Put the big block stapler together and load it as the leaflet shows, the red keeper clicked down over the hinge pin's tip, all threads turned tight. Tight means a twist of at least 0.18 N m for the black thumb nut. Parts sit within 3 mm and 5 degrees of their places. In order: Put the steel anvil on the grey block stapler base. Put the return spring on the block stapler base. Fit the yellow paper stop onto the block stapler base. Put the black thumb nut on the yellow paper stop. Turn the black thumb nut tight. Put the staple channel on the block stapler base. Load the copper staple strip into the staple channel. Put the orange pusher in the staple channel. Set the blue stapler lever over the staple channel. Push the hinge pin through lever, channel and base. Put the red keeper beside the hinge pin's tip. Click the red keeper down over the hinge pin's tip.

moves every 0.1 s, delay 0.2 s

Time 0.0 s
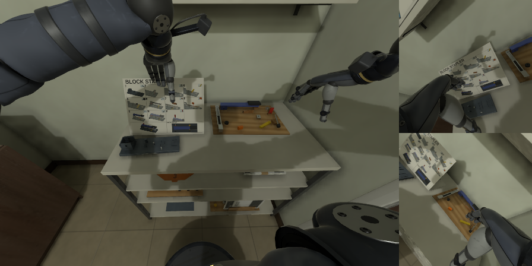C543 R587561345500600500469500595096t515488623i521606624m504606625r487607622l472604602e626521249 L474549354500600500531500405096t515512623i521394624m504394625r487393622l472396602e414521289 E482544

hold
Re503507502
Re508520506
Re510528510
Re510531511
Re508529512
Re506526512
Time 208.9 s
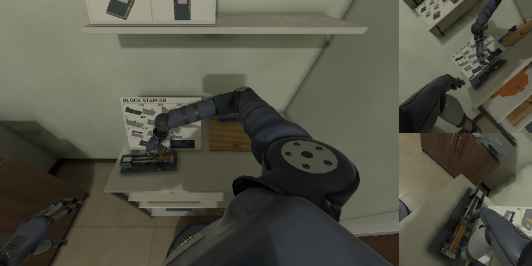C549 R450647340524597500403524493054t515513625i524581626m506583626r490540566l479539560e538572352 L395628267507591542485542411096t515512623i521394624m504394625r487393622l472396602e380551159 E459549

R522498507500508501500t500508500i500494500
R535502510500513502500t500503500i500496500
R544503511500516503500i500499500e547494495
R548503512500517503500t500503499i500497499m500496499l500500499
R548502513501517503500t500502500i500499500m500497500l500501500
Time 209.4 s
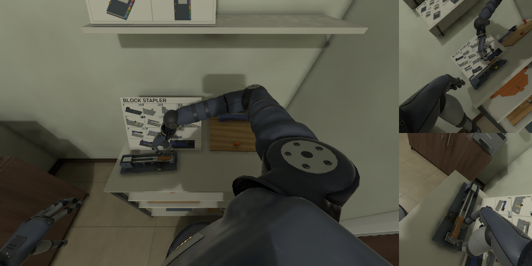C549 R460643343522598497403522507038t515525625i524567626m506590626r490540566l479539560e547570352 L395628267507591542485542411096t515512623i521394624m504394625r487393622l472396602e380551159 E459549

R548502513501517503500m500489500l500500501
R548503513501518503500i500501500m500488500l500500501
R548504513501518502500m500488500
R548503513501517502500m500488500
R548502513502517502500t500504499i500498500m500500499l500500499
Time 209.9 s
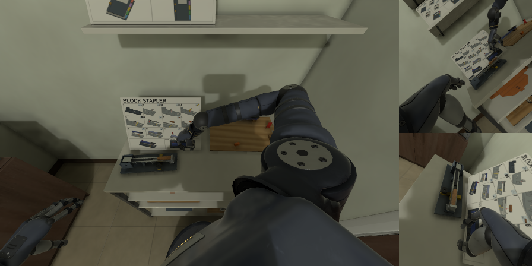C549 R483645349514599493408516535031t515527625i524566626m506580625r490540566l479539560e574566345 L395628267507591542485542411096t515512623i521394624m504394625r487393622l472396602e380551159 E459549

R548503513502518502500t501510498i500495499m500499499r500501498l500500498
R548503513502518502500t500500499i500501500m500499500r500500501l501500500
R549503513502518502500t500502500i500499500m500494500r500501500l501500500
R548503512502517502500t499494501i500503500m500498500r500500501l500500501
R548503512503517502500t500497501i500501500
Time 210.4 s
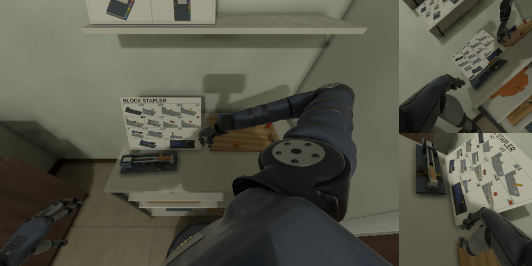C549 R508646356508599493424511564020t516533623i524564625m506572625r490540565l479539559e594558332 L395628267507591542485542411096t515512623i521394624m504394625r487393622l472396602e380551159 E459549

R548502513503518502500t500496500m500498500
R548503512502518501500t500498500e517487479
R547503512503517501500
R546503513503517501500
R542504511502515501500
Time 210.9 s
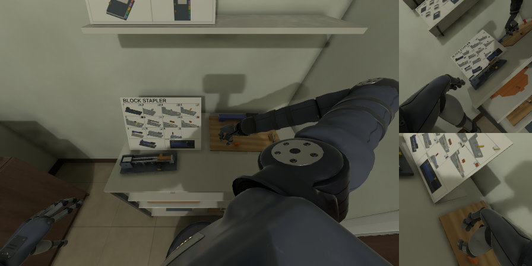C549 R537648363502600496451504587025t515527624i524566625m506568625r490540566l478539560e605548320 L395628267507591542485542411096t515512623i521394624m504394625r487393622l472396602e380551159 E459549

R534506509502512500500
R520508505502507500500
R509508502501504500500
R502505501
hold
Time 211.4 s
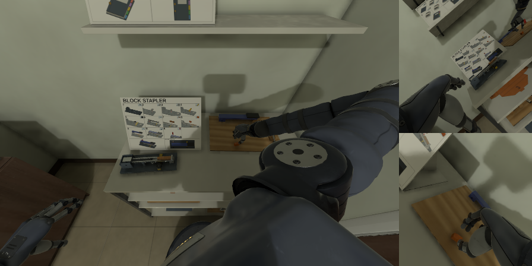C549 R553650368500600500470500595025t515527624i524566625m506567625r490540566l478539560e609545314 L395628267507591542485542411096t515512623i521394624m504394625r487393622l472396602e379551159 E459549

hold
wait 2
R500505500
R500511500
R500514500
R500513499
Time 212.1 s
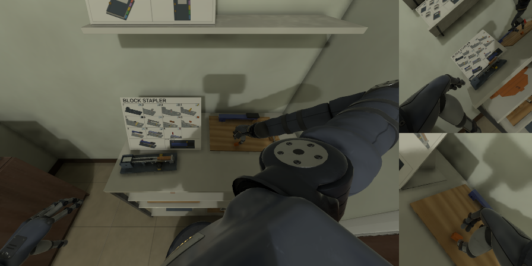C549 R554652368500600500472500596025t515527624i524566625m506567625r490540566l478539560e608546315 L395628267507591542485542411096t515512623i521394624m504394625r487393622l472396602e380551159 E459549

R500510500
R500507500
R500504500
R500502500
hold
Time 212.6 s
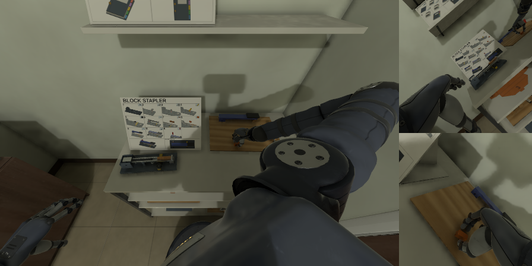C549 R554658368500600500472500596025t515527624i524566625m506567625r490540566l478539560e606549318 L395628267507591542485542411096t515512623i521394624m504394625r487393622l472396602e380551159 E459549

hold
R500500500
hold
Rt500503500i500497500m500497500
Rt500504500i500496500m500496500
Rt500504500m500496500
Rt500504500i500496500m500496500
Rt500503500i500496500m500496500
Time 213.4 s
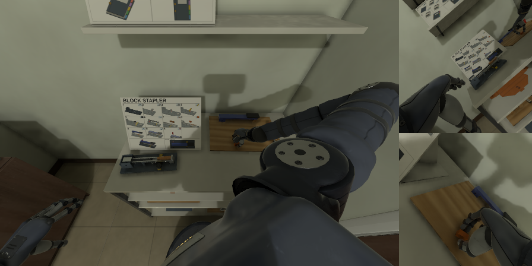C549 R554659368500600500472500596020t515529624i524564625m506565625r490540566l478539560e606550318 L395628267507591542485542411096t515512623i521394624m504394625r487393622l472396602e380551159 E459549

Rt500503500i500496500m500496500
Rt500503500i500496500m500496500
Rt500499500i500496500m500496500
Rt500502500i500499500m500499500
Rt501509497i499497498m500498498r500500499l501500498
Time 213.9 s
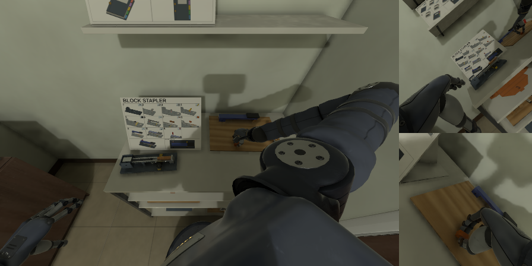C549 R554659368500600500472500596011t515533624i524559625m506559625r490540566l478539560e606550318 L395628267507591542485542411096t515512623i521394624m504394625r487393622l472396602e380551159 E459549

Rt502517495i499495498m500496498r500500497
Rt502517494i498493497m500494497l501500497
Rm499492497r500500497
Rt501515495i498491497r500500497l501500497
Rr500500497
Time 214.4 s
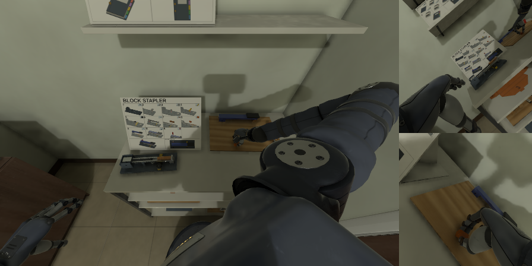C549 R554659368500600500472500596008t515535624i524558625m507559625r490540563l479539558e606550318 L395628267507591542485542411096t515512623i521394624m504394625r487393622l472396602e380551159 E459549

Rr500500497l500500498
Rr500500497l500500498
hold
R500496500r500501498l500501498
R500491500
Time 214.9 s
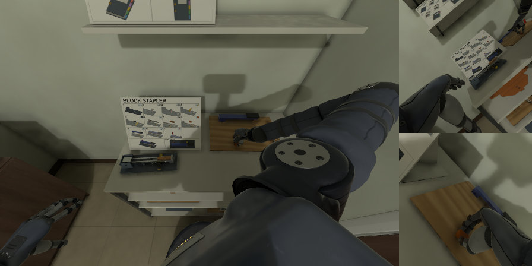C549 R554659368500600500472500596008t515535624i523558625m506558625r491540559l479539554e606550318 L395628267507591542485542411096t515512623i521394624m504394625r487393622l472396602e380551159 E459549

R500482500
R499473499r499501499l500501499
R495464498500501499500
R489458497500502500500
R475464494500503500500t501515495r500502499l500501499
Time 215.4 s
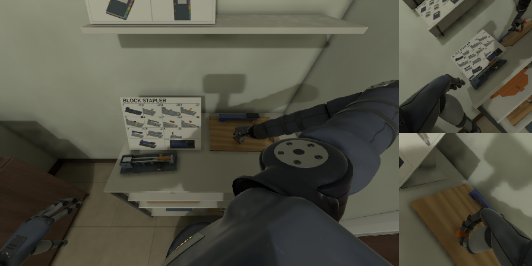C549 R554652368500600500472500596008t515535624i523558625m506558625r490541557l479540552e608546314 L395628267507591542485542411096t515512623i521394624m504394625r487393622l472396602e380551159 E459549

R461475490500503500500
R451487488500502500500
R449496488500502500500
R448500488500502500500
R448500487500503500500
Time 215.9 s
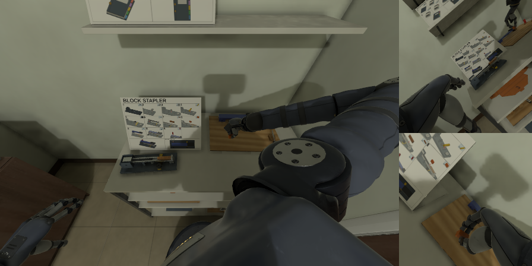C549 R538636364500600500476500597008t515535624i523558625m506558625r490543556l478542551e608545315 L395628267507591542485542411096t515512623i521394624m504394625r487393622l472396602e380551160 E459549

R448500487
R448500486500502500500
R448500487500502500500e453524536
R448500487500503500500e448524533
R448499487500503500500e445522529
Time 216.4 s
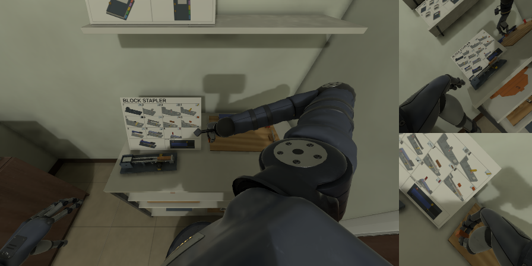C549 R511636357500600500481500598008t515535624i523558625m506558625r490543556l478542551e592559334 L395628267507591542485542411096t515512623i521394624m504394625r487393622l472396602e380551159 E459549

R448501486
R448500487500502500500
R449500487500503500500
R449500487500502500500
R448500486500502500500e441513504
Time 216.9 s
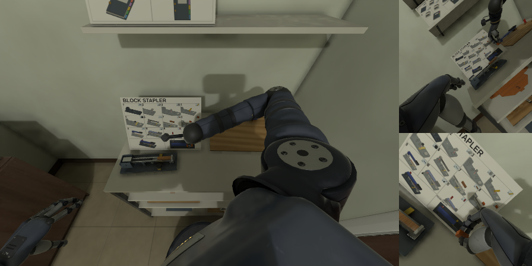C549 R483636350500600500485500599008t515535624i523558625m506558625r490543556l478542551e562571349 L395628266507591542485542411096t515512623i521394624m504394625r487393622l472396602e380551159 E459549

R448499486500502500500e441510500
R449500487500503500500e443509496
R450503487e446508492
R453506488500502501500
R465514491500502501500t500515495
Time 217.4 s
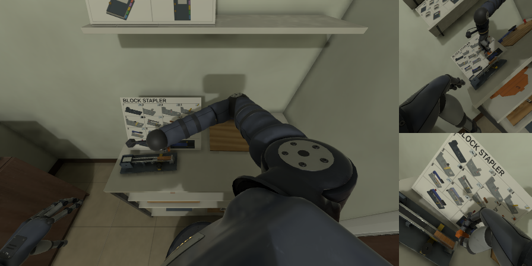C549 R455636343501600500490500599008t515535624i523558625m506558625r490543556l478542551e531578350 L395628267507591542485542411096t515512623i521394624m504394625r487393622l472396602e380551159 E459549

R479521495
R492519498
R499513499
R501506500
R500502500500501500500
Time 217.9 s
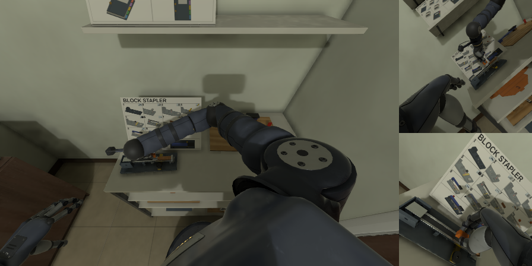C549 R439644339500600499492501600008t514535624i523558625m506558625r490543556l478542551e515584345 L395628267507591542485542411096t515512623i521394624m504394625r487393622l472396602e380551159 E459549

hold
hold
hold
R501500500
hold
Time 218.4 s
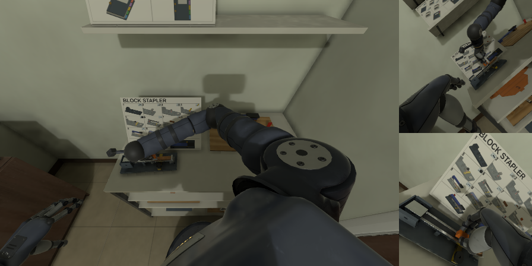C549 R439645339500600500493500600008t514535624i523558625m506558625r490543556l478542551e514584344 L395628267507591542485542411096t515512623i521394624m504394625r487393622l472396602e380551159 E459549

hold
R500501499506500501500
R500502497511500502500
R500503495514500502500
R500503496514500501500
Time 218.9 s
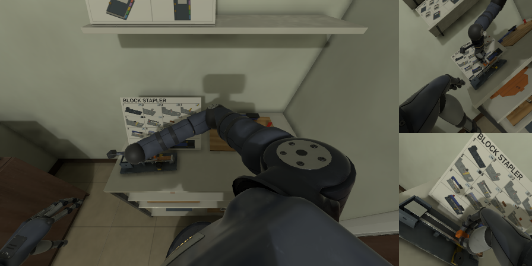C549 R439646339499600505493495600008t514535624i523558625m506558625r490543556l478542551e514585344 L395628267507591542485542411096t515512623i521394624m504394625r487393622l472396602e380551159 E459549

R501503497514500501500e489502495
R501503497513500502500
R502504498508500501500
R503505500
R503505501
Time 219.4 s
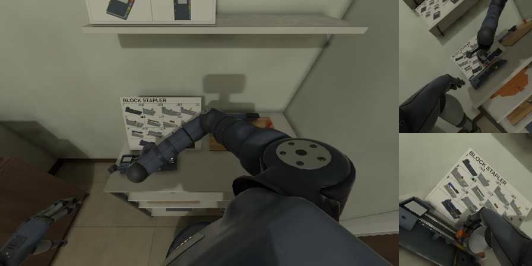C549 R439647338496596529494471595008t514535624i523558625m506558625r490543556l478542551e509587341 L395628267507591542485542411096t515512623i521394624m504394625r487393622l472396602e380551159 E459549

R502505500
R501503498
R500501498499500500500
R500501500493500499500
R500501504487500499500
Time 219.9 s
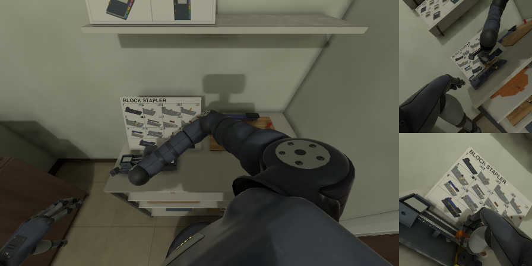C549 R440649338497595530494470595008t514535624i523558625m506558625r490543556l478542551e509588340 L395628267507591542485542411096t515512623i521394624m504394625r487393622l472396602e380551159 E459549

R500502505484500499500
R500503505484500499500
R500503503490500500500
R500502502
hold
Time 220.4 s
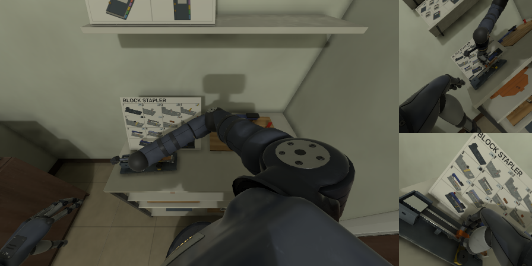C549 R440650339498600507494493600008t514535624i523558625m506558625r490543556l478542551e514587343 L395628267507591542485542411096t515512623i521394624m504394625r487393622l472396602e380551159 E459549

hold
R500500500
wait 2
R498500500
R496500500
hold
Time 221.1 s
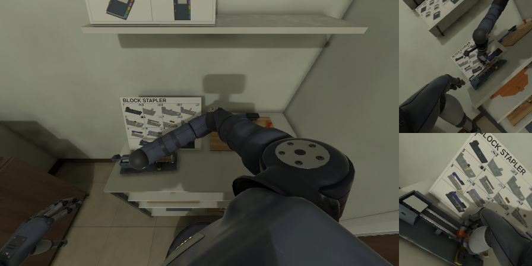C549 R439651339498600506494494600008t514535624i523558625m506558625r490543556l478542551e515587343 L395628267507591542485542411096t515512623i521394624m504394625r487393622l472396602e380551159 E459549

hold
Ri499492497m500492496
R501500500
hold
hold
hold
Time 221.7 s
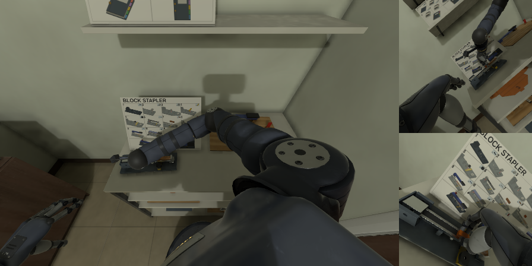C549 R439651339498600506494494600008t514535624i523558625m506558625r490543556l478542551e514588343 L395628267507591542485542411096t515512623i521394624m504394625r487393622l472396602e380551159 E459549

Rt501507498i499496499m500496498
Rt501500500i499500500m500499500
Rt500499500i500502500m500501500
Rt500498500i500503500m500503500
Rt499497500i500504500m500504500
Rt500492500i500508500m500509500r500499502l500499501
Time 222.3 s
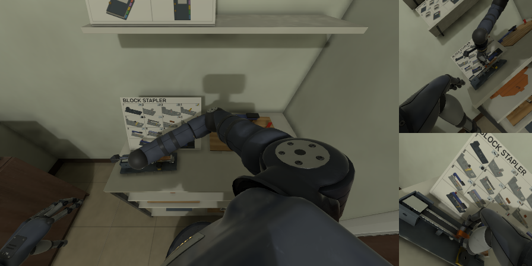C549 R439651339498600506494494600010t515533624i523558625m506558625r490543556l478542551e514588343 L395628267507591542485542411096t515512623i521394624m504394625r487393622l472396602e380551159 E459549

Rt500484500i501516500m500516500r500497503l501498505
Rt501484500i501517500m500517500r500499505l500499504
Rr500499503l501498504
Rr500500502l500499504
Rt500498500r500500502l501499504
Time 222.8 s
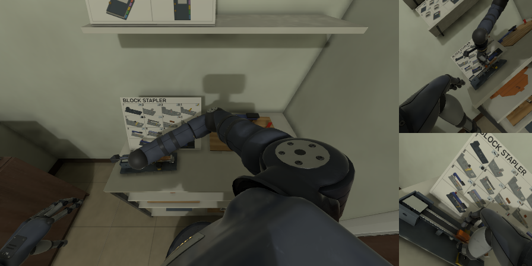C549 R439651339498600506494494600041t515519624i524575625m506575625r490541559l478540554e514588343 L395628267507591542485542411096t515512623i521394624m504394625r487393622l472396602e380551159 E459549

Rr500500502
Rr500500502
Rr500500502l500500501
Rr500500502
Rr500500502
R500498500e499495502
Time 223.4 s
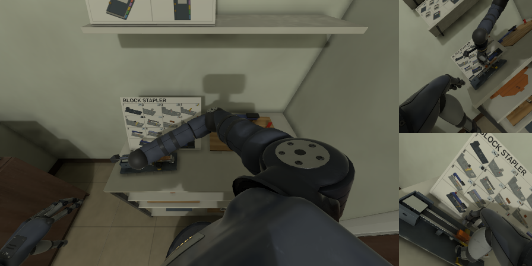C549 R439651339498600506494494600052t515513624i524580625m506580625r490541564l479539559e514588343 L395628267507591542485542411096t515512623i521394624m504394625r487393622l472396602e380551159 E459549

R500494500r500499501
R505490501
R513486503
R525486505499500500500
R539489508499501499500
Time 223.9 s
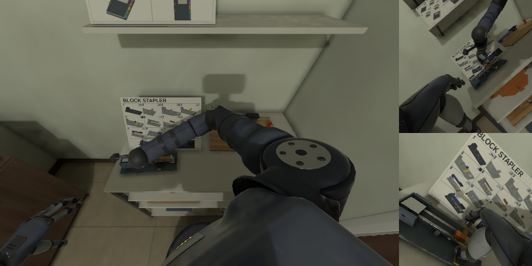C549 R440648339498600506494494600052t515513624i524580625m506580625r490540566l479539560e514586344 L395628267507591542485542411096t515512623i521394624m504394625r487393622l472396602e380551159 E459549

R548492510e544490512
R552493511499501500500e549487510
R553493512499502500500e553487507
R554494511499502499500e554486503
R553494511499501499500e555484499
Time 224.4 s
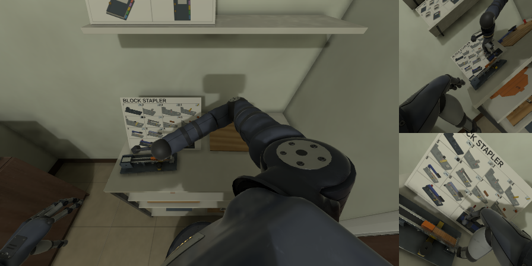C549 R463643344498600505495495600052t515513624i524580625m506580625r490540566l479539560e534581349 L395628267507591542485542411096t515512623i521394624m504394625r487393622l472396602e380551159 E459549

R553494511499501499500e556482495
R553494512499502499500e555480491
R553494514499502500500
R551495519499501500500
R548497525499501499500
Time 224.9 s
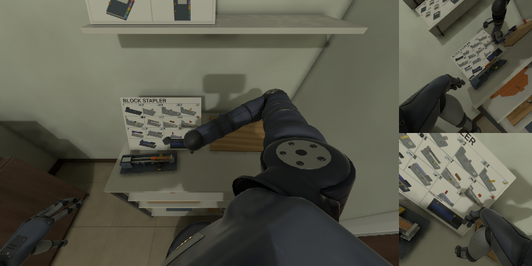C549 R492639350499600503498497600052t515513624i524580625m506580625r490540566l479539560e564572348 L395628267507591542485542411096t515512623i521394624m504394625r487393622l472396602e380551159 E459549

R543498532499502499500
R538500538
R534501543499501500500
R532502545499502500500
R531502546
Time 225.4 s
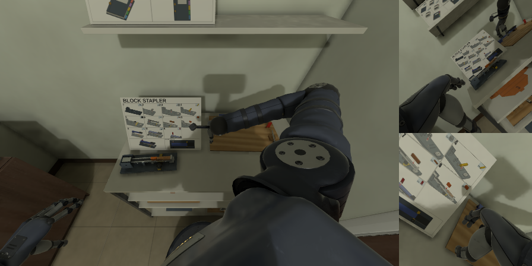C549 R513638364500600501500499600052t515513624i524580625m506580625r490540566l479539560e589560337 L395628267507591542485542411096t515512623i521394624m504394625r487393622l472396602e379551159 E459549

R531502545500501500500
R531501545500501500500
R531501545
R531501545
R532502544
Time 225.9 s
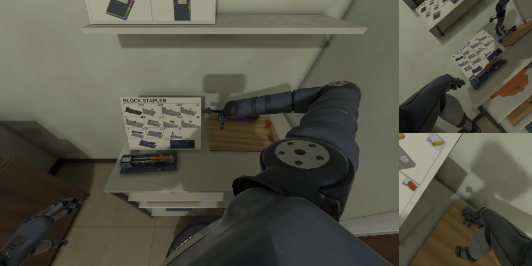C549 R532640391500600500503500600052t515513624i524580625m506580625r490540566l479539560e595556331 L395628267507591542485542411096t515512623i521394624m504394625r487393622l472396602e380551159 E459549

R535504541
R539505538
R542506533
R544508527
R542510522
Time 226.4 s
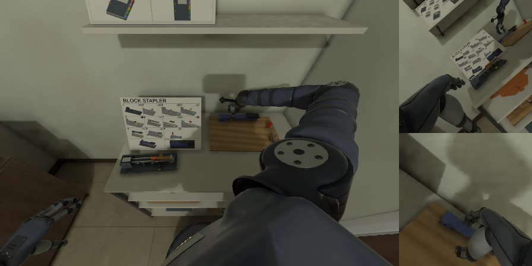C549 R549641411500600499503501600052t515513624i524580625m506580625r490540566l479539560e595556332 L395628267507591542485542411096t515512623i521394624m504394625r487393622l472396602e380551159 E459549

R535510517
R524510511
R512509506
R504507502
R501503500
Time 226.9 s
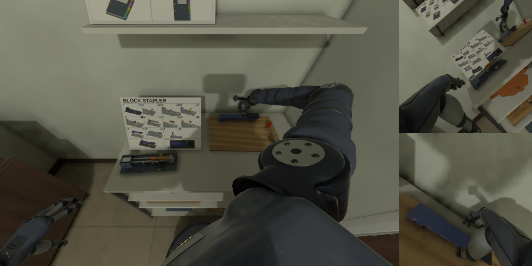C549 R569647422500600500503500600052t515513624i524580625m506580625r490540566l479539560e593558333 L395628266507591542485542411096t515512623i521394624m504394625r487393622l472396602e379551159 E459549

hold
hold
hold
hold
R500506500
R500511500
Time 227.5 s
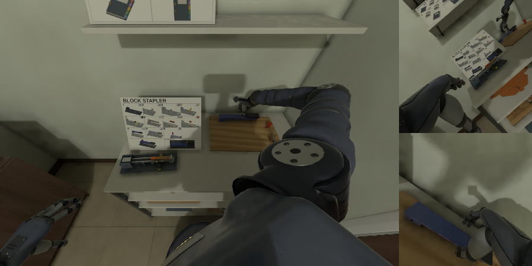C549 R570648423500600500503500600052t515513624i524580625m506580625r490540566l479539560e593559333 L395628267507591542485542411096t515512623i521394624m504394625r487393622l472396602e380551159 E459549

R500514500
R500513500
R499510500
R500507500
R501504500
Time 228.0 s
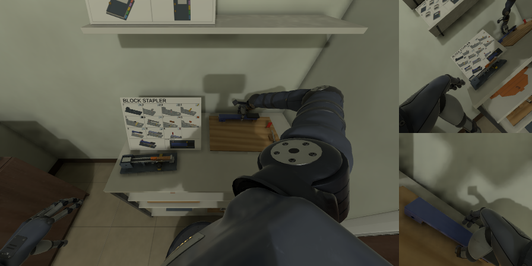C549 R569654422500600500503500600052t515513624i524580625m506580625r490540566l479539560e591561335 L395628267507591542485542411096t515512623i521394624m504394625r487393622l472396602e380551159 E459549

R500502500
R500501500
hold
hold
hold
